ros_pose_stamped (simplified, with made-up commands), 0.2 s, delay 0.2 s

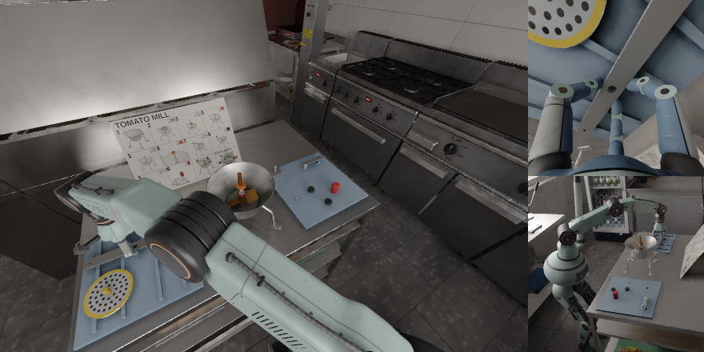R 451 490 30, -1 0 -100, 99 15 -1, 36, tips 0 -28 147, 21 13 146, -21 13 146. Base. Camera 52 187 632, 67 -20 -71, -29 -96 0
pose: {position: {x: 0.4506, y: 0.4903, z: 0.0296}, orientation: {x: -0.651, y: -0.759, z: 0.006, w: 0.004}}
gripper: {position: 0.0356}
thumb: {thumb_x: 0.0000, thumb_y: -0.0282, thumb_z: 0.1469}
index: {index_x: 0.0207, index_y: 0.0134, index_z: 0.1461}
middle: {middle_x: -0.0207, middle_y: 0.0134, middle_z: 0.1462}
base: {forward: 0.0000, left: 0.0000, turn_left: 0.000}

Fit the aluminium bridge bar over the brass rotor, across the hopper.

pose: {position: {x: 0.4504, y: 0.4894, z: 0.0427}, orientation: {x: -0.651, y: -0.759, z: 0.006, w: 0.004}}
gripper: {position: 0.0210}
thumb: {thumb_x: 0.0000, thumb_y: -0.0194, thumb_z: 0.1441}
index: {index_x: 0.0196, index_y: 0.0062, index_z: 0.1438}
middle: {middle_x: -0.0199, middle_y: 0.0069, middle_z: 0.1441}
